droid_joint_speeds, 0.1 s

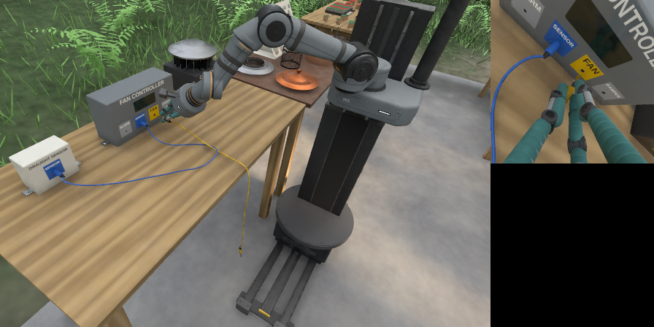R joints 11 40 64 83 89 -34 50, 474 -585 880, -3 -74 -67, -2 -67 74, 15. Torso joints 780. Base. Camera 1128 94 1477, -67 -33 -66, -51 86 8

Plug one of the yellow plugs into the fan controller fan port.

[0.00, 0.00, 0.00, 0.00, 0.00, 0.00, 0.00, 1.00, 0.000, 0.000, 0.000, 0.00]
